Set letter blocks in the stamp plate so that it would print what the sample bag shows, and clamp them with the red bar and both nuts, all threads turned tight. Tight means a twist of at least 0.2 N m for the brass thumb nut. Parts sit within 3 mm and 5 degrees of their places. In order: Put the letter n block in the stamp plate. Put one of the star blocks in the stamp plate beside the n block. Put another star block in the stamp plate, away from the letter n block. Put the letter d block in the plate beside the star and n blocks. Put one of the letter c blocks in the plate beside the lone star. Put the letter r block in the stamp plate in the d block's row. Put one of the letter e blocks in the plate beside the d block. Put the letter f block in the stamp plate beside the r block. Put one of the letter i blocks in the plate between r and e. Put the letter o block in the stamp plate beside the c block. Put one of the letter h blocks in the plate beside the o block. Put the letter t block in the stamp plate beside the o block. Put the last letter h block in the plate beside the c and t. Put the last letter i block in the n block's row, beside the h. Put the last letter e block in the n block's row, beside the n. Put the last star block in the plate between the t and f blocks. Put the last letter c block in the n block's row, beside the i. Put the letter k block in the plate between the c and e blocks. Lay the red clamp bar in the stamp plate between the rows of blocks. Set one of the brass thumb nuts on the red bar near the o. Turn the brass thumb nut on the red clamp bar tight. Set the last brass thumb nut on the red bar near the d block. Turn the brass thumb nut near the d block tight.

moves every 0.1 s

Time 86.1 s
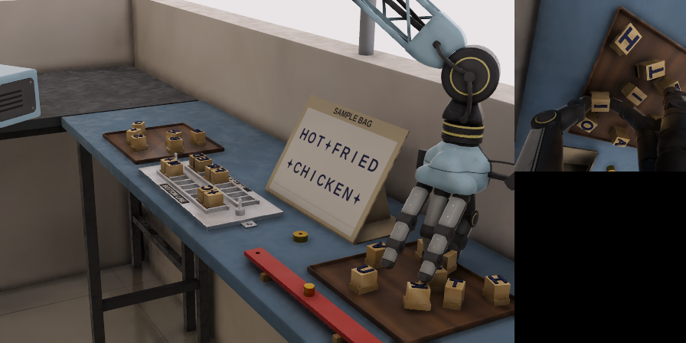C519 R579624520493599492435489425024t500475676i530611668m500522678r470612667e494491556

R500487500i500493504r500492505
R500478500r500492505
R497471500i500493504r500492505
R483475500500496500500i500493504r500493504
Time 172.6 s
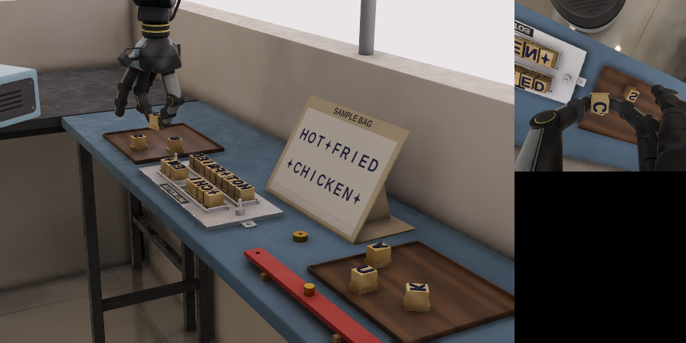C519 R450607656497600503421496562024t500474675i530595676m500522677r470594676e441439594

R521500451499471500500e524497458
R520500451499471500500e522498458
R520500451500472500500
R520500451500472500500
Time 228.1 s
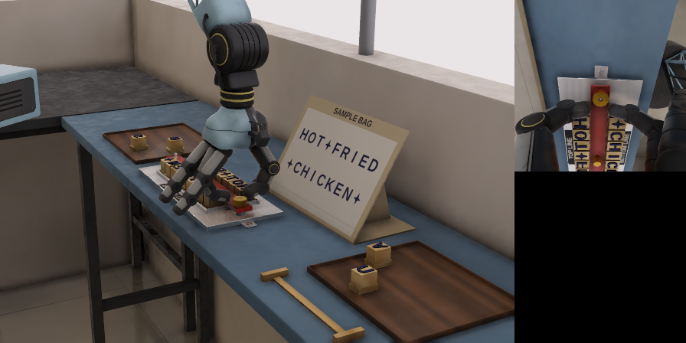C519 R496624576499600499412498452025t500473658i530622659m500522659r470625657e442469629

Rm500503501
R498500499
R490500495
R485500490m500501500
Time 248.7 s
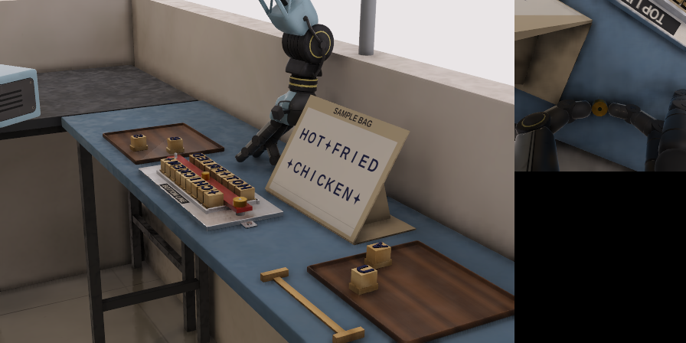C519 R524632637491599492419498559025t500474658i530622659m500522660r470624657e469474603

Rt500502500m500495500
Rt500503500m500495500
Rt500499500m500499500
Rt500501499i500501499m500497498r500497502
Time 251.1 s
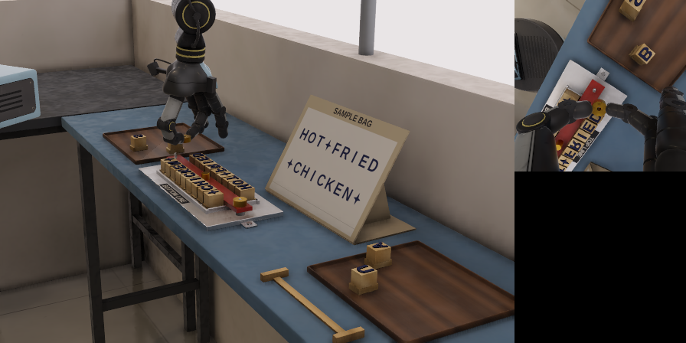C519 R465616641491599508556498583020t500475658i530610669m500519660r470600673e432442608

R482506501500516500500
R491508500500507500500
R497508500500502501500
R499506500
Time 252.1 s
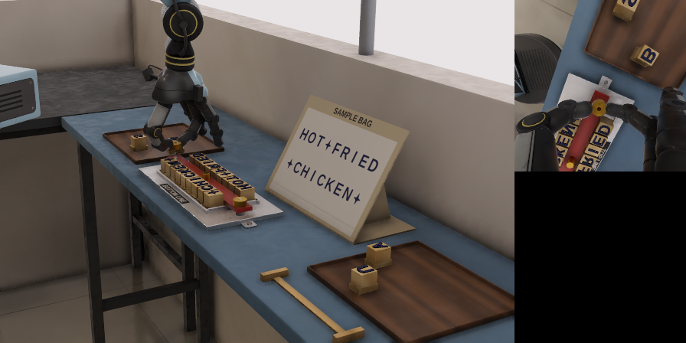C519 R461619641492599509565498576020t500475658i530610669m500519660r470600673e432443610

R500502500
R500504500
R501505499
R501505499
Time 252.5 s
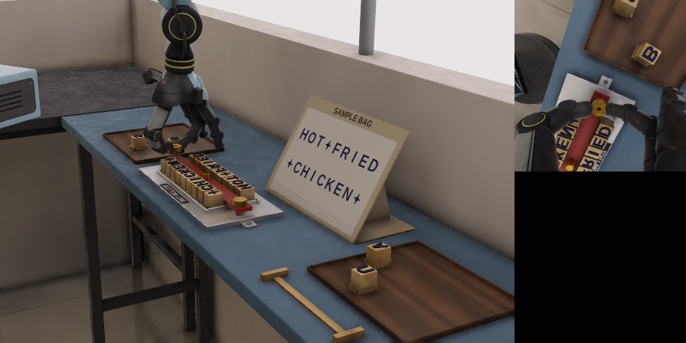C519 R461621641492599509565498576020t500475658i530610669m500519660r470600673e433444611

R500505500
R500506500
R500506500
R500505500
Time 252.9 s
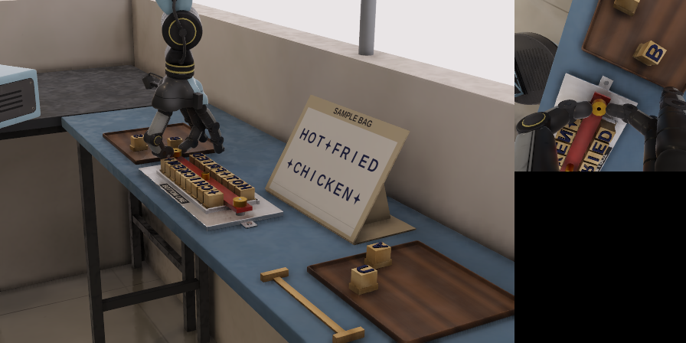C519 R461624641492599509565498576020t500475658i530610669m500519660r470600673e435446611

R500505500
R500505500
R500499500
hold
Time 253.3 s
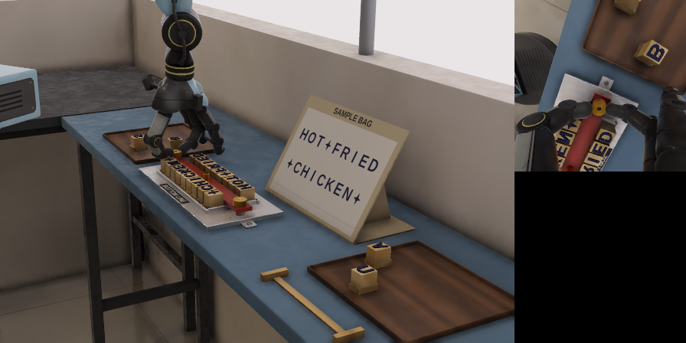C519 R461624641492599509565498576020t500475658i530610669m500519660r470600673e436447611

hold
hold
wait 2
R500500500500507500500
R500500500500515500500
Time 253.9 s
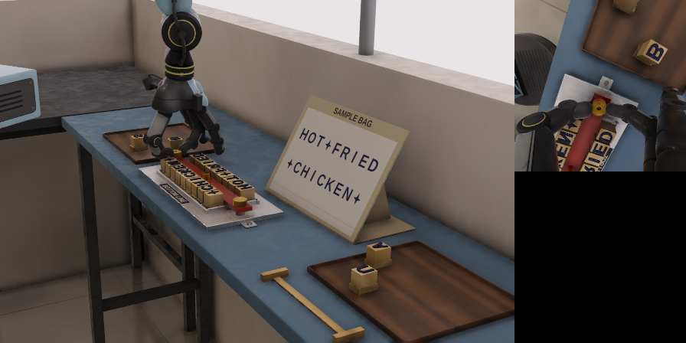C519 R461624641493599510568498573020t500475658i530610669m500519660r470600673e435447611

R500500500500518500500
R500500500500519500500
R500500500500519500500
R500500500500517500500t500502499m500497499
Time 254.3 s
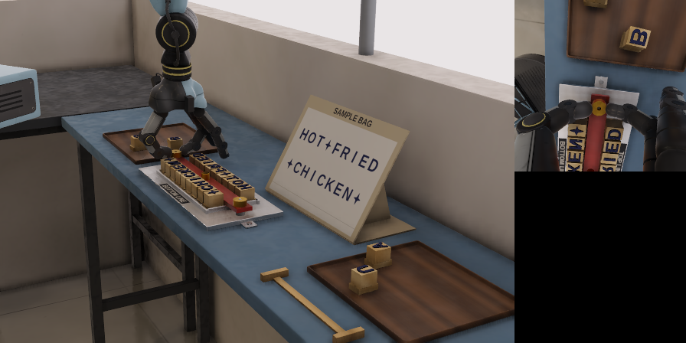C519 R461624641495599511584498554020t500475658i530610669m500519660r470600673e434446612

R500500500500510500500t500501500i500501500m500499500
R500500500500504500500t500499500m500501500
hold
Rt500499500i500500501m500501500
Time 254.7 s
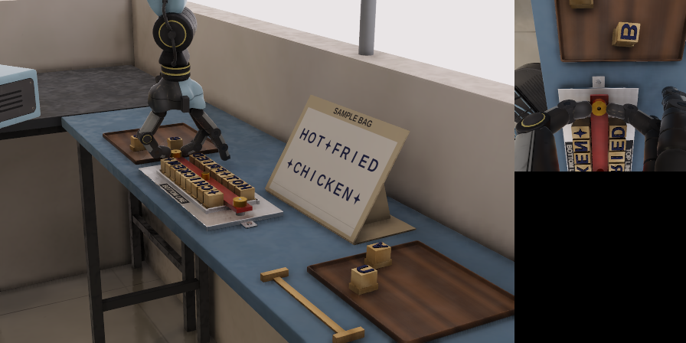C519 R461624641497599512590498543022t500475658i530610669m500520660r470600673e433446612

Rt500499500i500498502m500501500
Rt500496500i500498501m500503500
Rt500496500i500499500
Ri500502499
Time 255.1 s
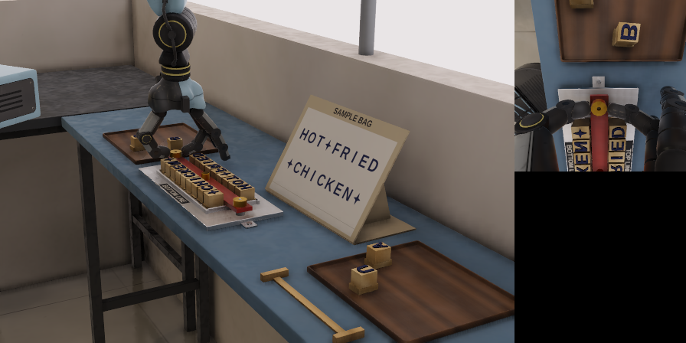C519 R461624641497599512590498543026t500472658i530608670m500522660r470600673e433446612

Rt500499500i500509494m500503500r500512493
Rt500501500i500512491r500518489
R502501495496498498500t500502500i500510492r500519488
R504501491492496496500r500513490e473504526
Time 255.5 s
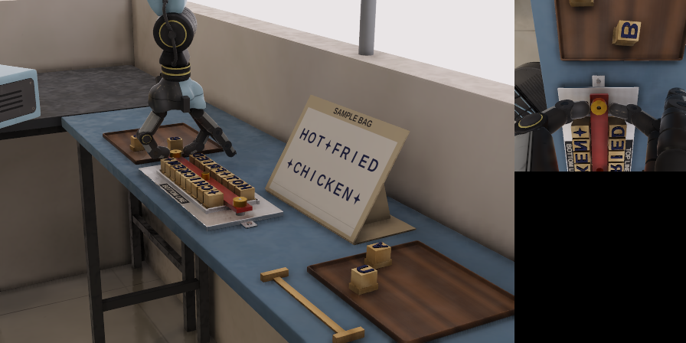C519 R462624640498599510590498544030t500472657i530617664m500525660r470616664e431446614

R507501493491496496500i500505496r500508493e471506528
R515500500494498497500i500505496e482508521
R516500507i500505496e492508513
R501500510i500505496r500502499
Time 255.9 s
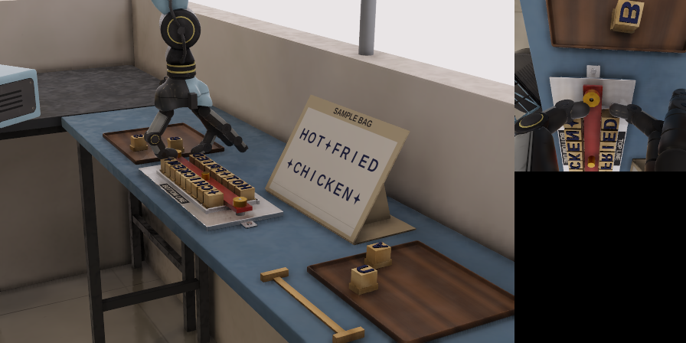C519 R466624639501600501588498547030t500471658i530621661m500525660r470623658e424449622

R489500514
R491501522t500505499
R495500521t500507499
R482500503t500509498i500502498
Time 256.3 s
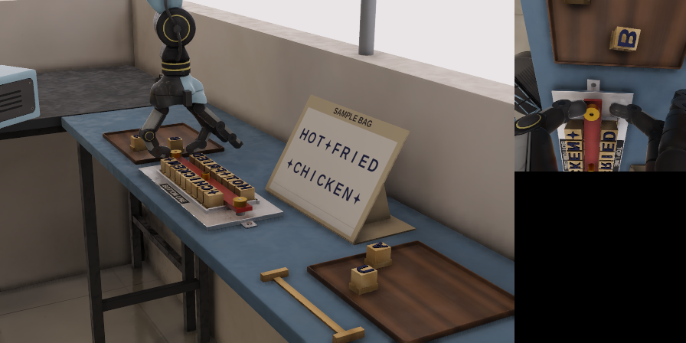C519 R462624645501600501588498547034t500467659i530623659m500525660r470625657e419450626

R473500486t500509497
R488500483t500504499
R508500486t500499500i500503497
R508501481m500495498
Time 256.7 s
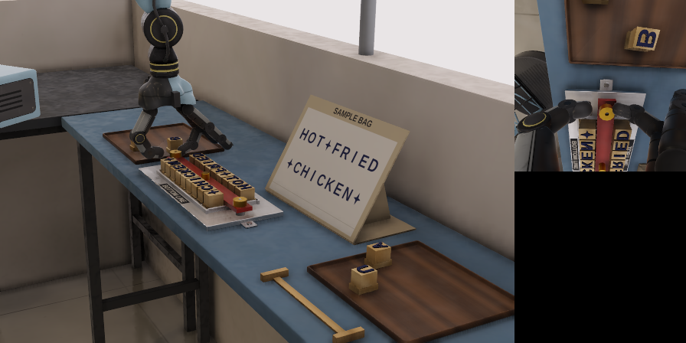C519 R458625640502600501588498548031t500475658i530622659m500530662r470625657e420447623

R506500482m500494498
R519500498500500500500m500492497
R528500514m500492497
R512500516m500498499
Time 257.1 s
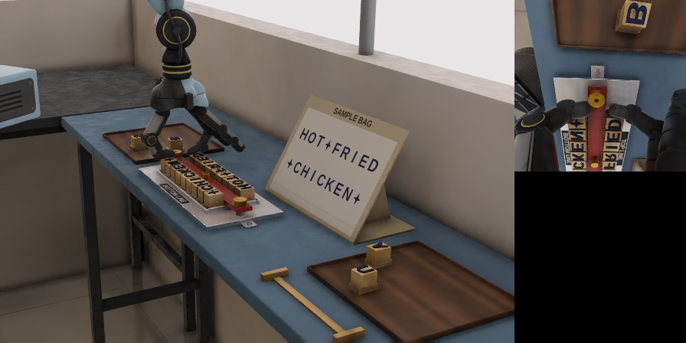C519 R465625639501600501588498548029t500471658i530622659m500523659r470625657e424449622

R493499515m500501501
R493500522t500505499m500502501
R495501520t500506498m500502501
R482500503t500509497
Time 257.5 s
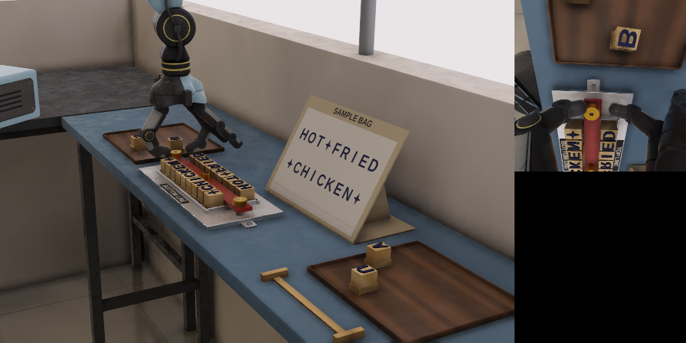C519 R462625645502600501588498548033t500467660i530622659m500524660r470625657e420449625

R474500486t500509497
R489499483t500504499
R507500486t500499500
R508501481m500494498
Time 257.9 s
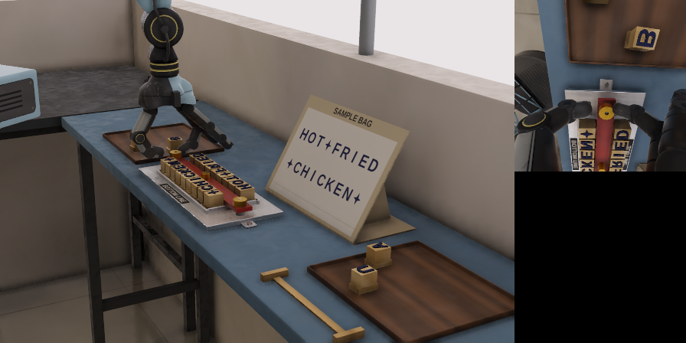C519 R458624640502600501588498548031t500475657i530622659m500530661r470625657e420447623

R506500482m500494498
R519500498m500492497
R527501514e502511511
R512501516m500498499
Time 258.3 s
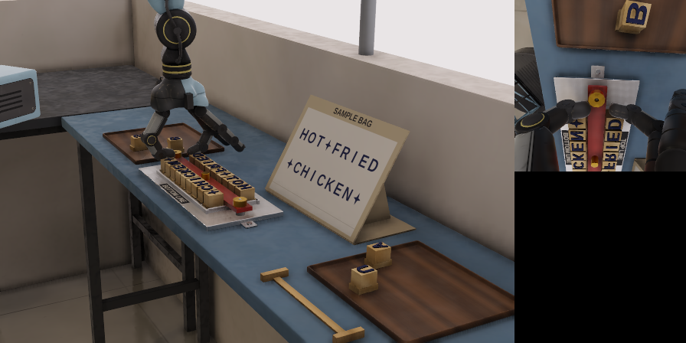C519 R465625639501600501588498548028t500471658i530622659m500523659r470625657e424449622

R493499515m500501501
R493500521t500505499m500502501
R495500520t500506499
R482500504t500509498
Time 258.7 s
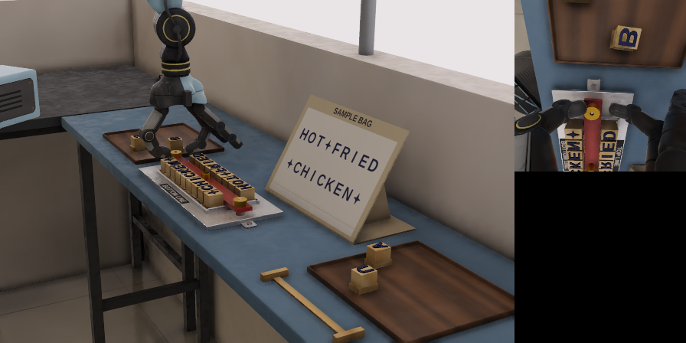C519 R463625644501600501588498548034t500467659i530622659m500524660r470625657e419449626

R474500487t500509497
R489500483t500504498
R508499486t500499500
R508501481
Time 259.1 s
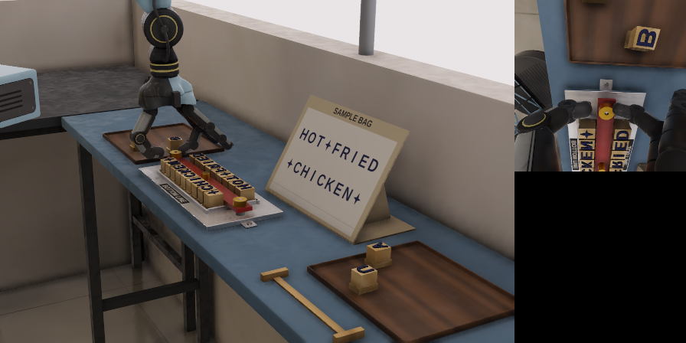C519 R458625640502600501588498548031t500475657i530622659m500529661r470625657e420447623

R505500482m500494498
R519500498m500493498
R528500514m500492497
R512500517m500498499
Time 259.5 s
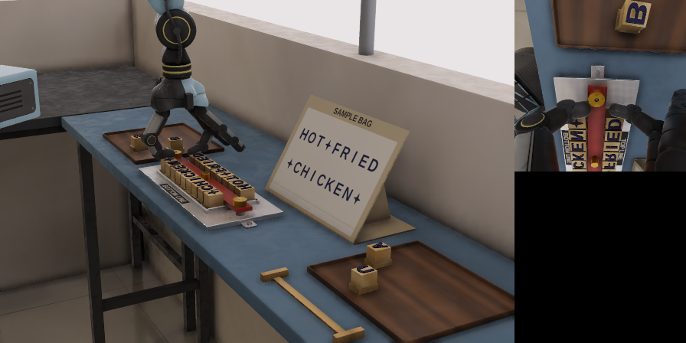C519 R464625638502600501588498547028t500473658i530622659m500525660r470625657e424449622

R492499516m500501501
R493500521t500505499m500502501
R496501520t500507498
R483500503
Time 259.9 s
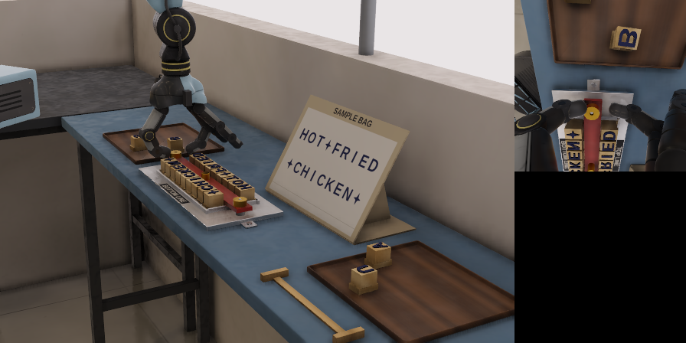C519 R462625645501600501588498548034t500467660i530622659m500524660r470625657e420449625

R474500486t500509497
R488499483t500504498
R507500486t500500499
R508501481t500498500
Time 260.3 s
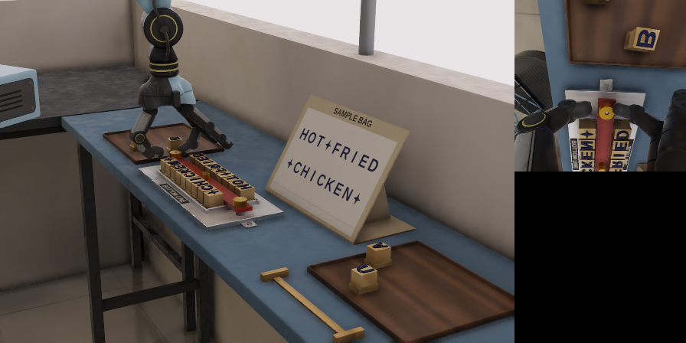C519 R458624640502600501588497548031t500475657i530622659m500530661r470625657e420447622

R506500482t500498501m500494498
R519500498m500492498e507505502
R528501514
R512501517m500498499
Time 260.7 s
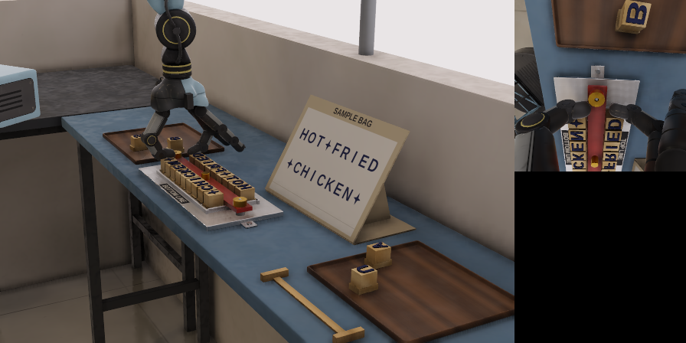C519 R465625639501600501588499548029t500471658i530622659m500524660r470625657e424449622

R493499515m500501500
R493499521t500505499
R495500520t500507498
R482500503t500509497
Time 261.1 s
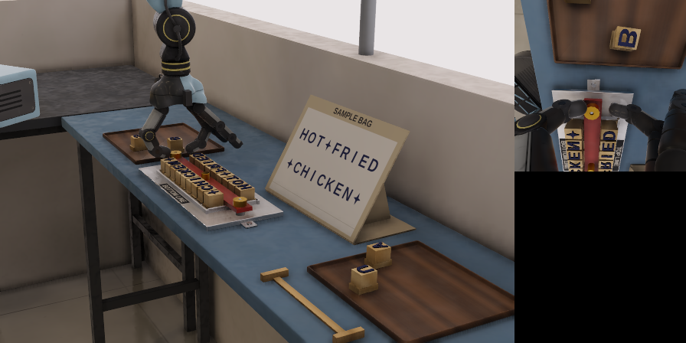C519 R462624645502600501588498548033t500467660i530622659m500524660r470625657e419449626

R474500487t500509497
R489500483t500504498
R508500486t500499500
R508501480
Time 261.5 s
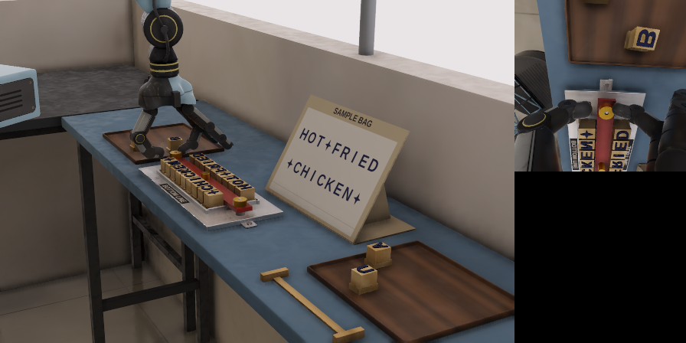C519 R458625640502600501588498548031t500475657i530622659m500529661r470625657e420447623

R502500480m500494499
R507500492m500493498
R514500504m500492497
R511500506m500495498
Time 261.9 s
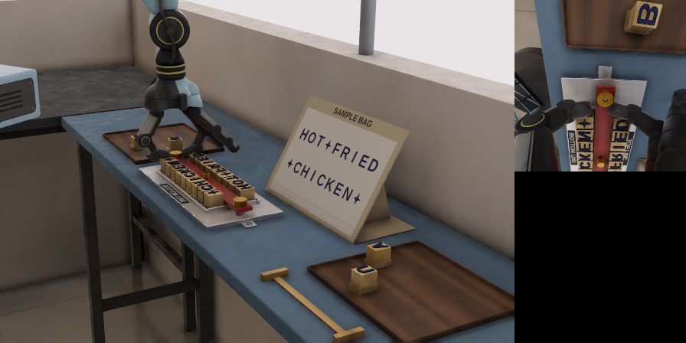C519 R462625637502600501588498548027t500473657i530622659m500524660r470625657e424447621

R504500502m500499500
Rm500502501
hold
R503500501
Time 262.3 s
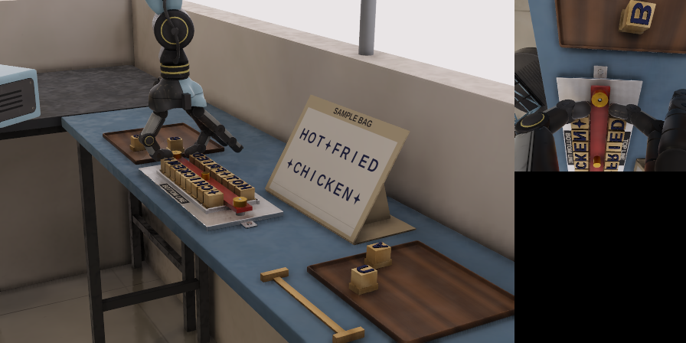C519 R463625637502600501588498547027t500473658i530622659m500524660r470625657e424448621

R511500506
R514500510
R500500511
R490500515
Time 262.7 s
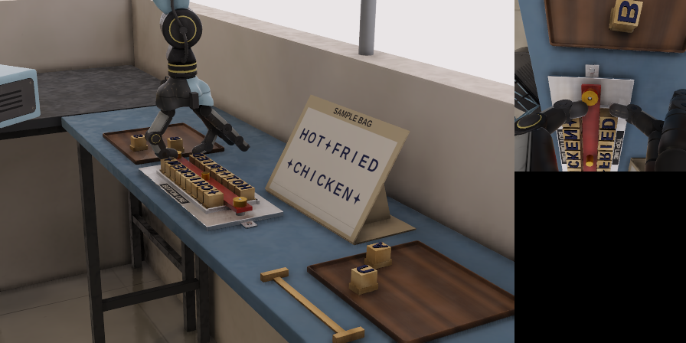C519 R466624639501600501588498548033t500468659i530622659m500525660r470625657e424449622

R491501523t500506499
R494501520t500507498
R483500503t500509497
R474500486t500509497
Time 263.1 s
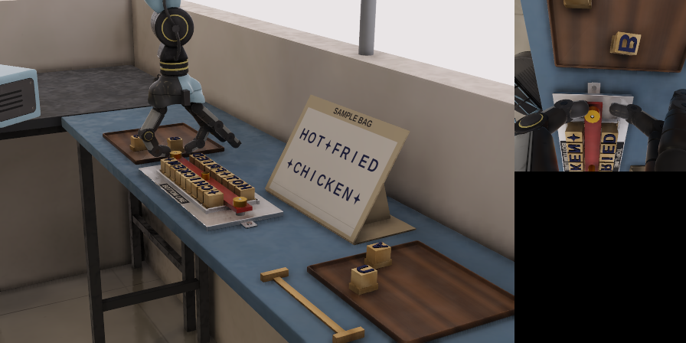C519 R462625646502600501588498548031t500470659i530622659m500525660r470625657e419449625

R488499483t500503499
R507500486t500499501
R508501481m500494498
R506500482m500494498e509499493
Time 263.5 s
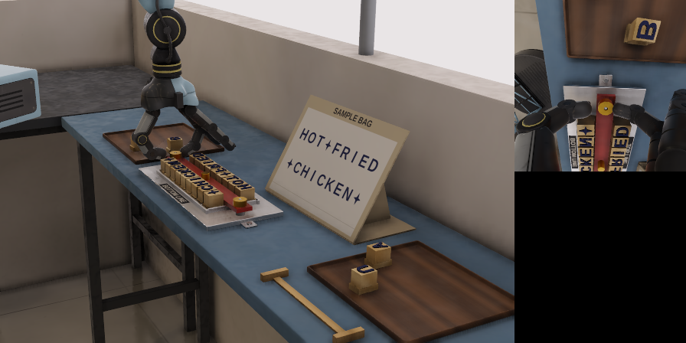C519 R459624638502600501588498548032t500474658i530622659m500530662r470625657e422447621

R519500498m500492497
R528501514t500499500m500492497
R512501516m500498500
R493499516m500501501
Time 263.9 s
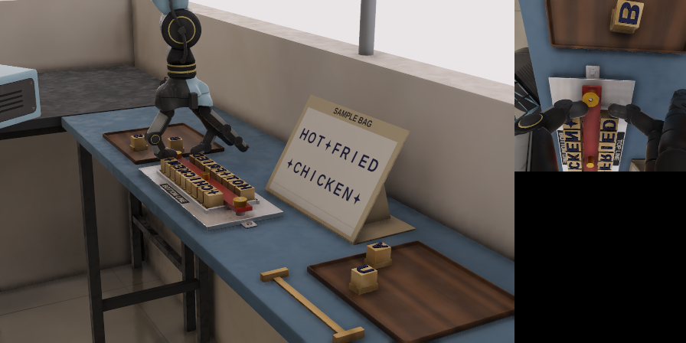C519 R466625639501600501588499548031t500468659i530622659m500522659r470625657e423449623

R492500521t500505498m500502501
R495501520t500507497
R483501503m500501500
R474500487t500509497m500501500
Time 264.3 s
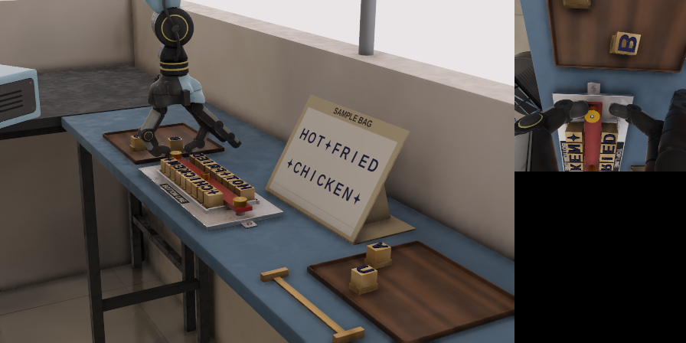C519 R460625645502600501588498548029t500471658i530622659m500524660r470625657e418449626

R488499483t500504499
R508499486t500500501
R509501481t500498501m500495498
R506500482m500494498
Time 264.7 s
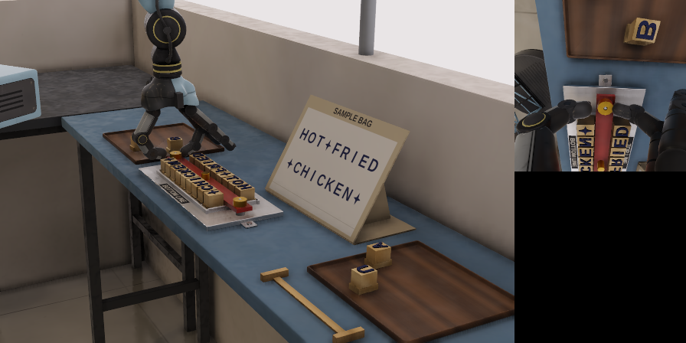C519 R459625638502600501588498548032t500475658i530622659m500530661r470625657e422447622

R519500498m500493498
R528501513m500493498
R512501516m500498499
R492499516m500501500
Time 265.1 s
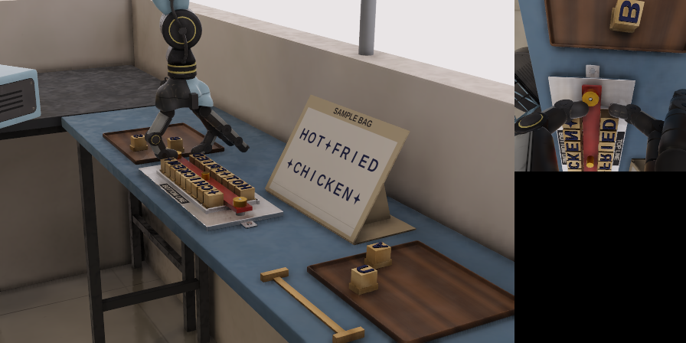C519 R466625639501600501588499548031t500469659i530623659m500523659r470625657e424449622

R492499522m500502501
R495500520t500506498
R483500503t500508497
R474500487t500510497
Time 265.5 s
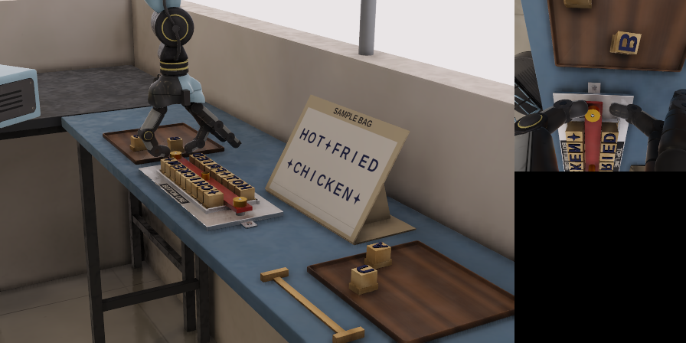C519 R462625645502600501588498548033t500468659i530623659m500525660r470625657e419449625

R488500484t500504499
R507500487t500500501
R509501481m500495498
R506500481t500498500m500494498
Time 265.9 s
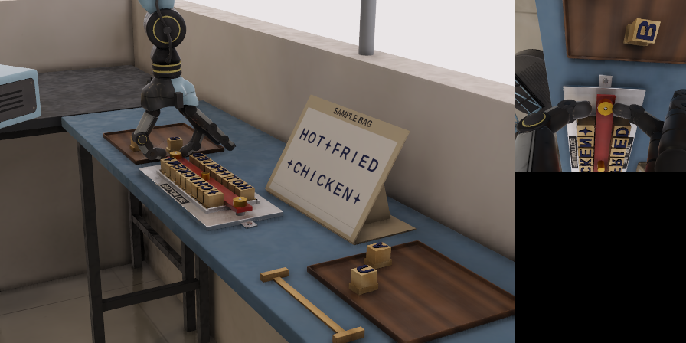C519 R459625638502600501588498548032t500474658i530623659m500530662r470625657e422447621

R519500497m500493498e506505502
R528501514m500493498e501511512
R512501517m500498499e494508512
R493499516m500501500e489502509
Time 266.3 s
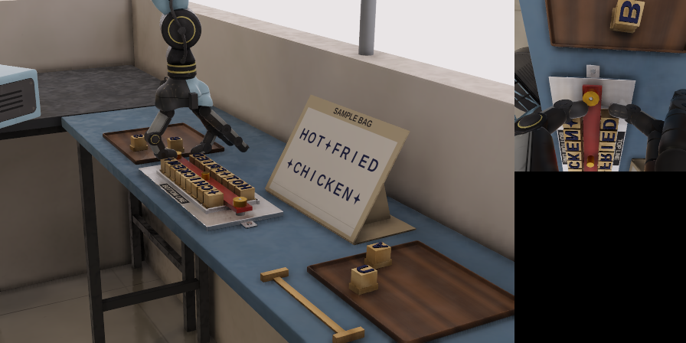C519 R466625639501600501588499548031t500469659i530623659m500523660r470625657e423449623

R492500522t500506498e487504511
R497501522t500507498e488505511
R494501509t500509498e492501505
R490501495500499500500t500510497e498496497
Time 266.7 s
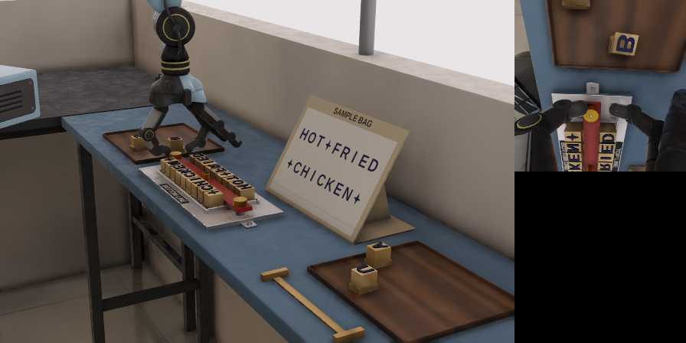C519 R462625646501600501588498548031t500470659i530623659m500524660r470625657e418450627

R495500486500495500500t500508497e508495491
R502500486500489500500t500502499
R504500492500476500500t500498501
R502501498500470500500
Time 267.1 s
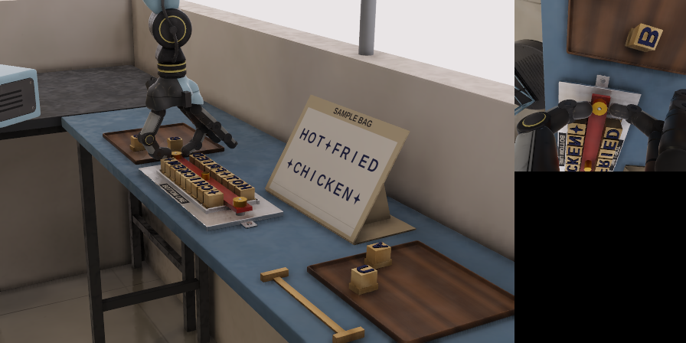C519 R461625641502600501577498564026t500475657i530623659m500525660r470625657e423448622

R501500500500481500500t500497501
R500500500500494500500
Rt500499500
hold
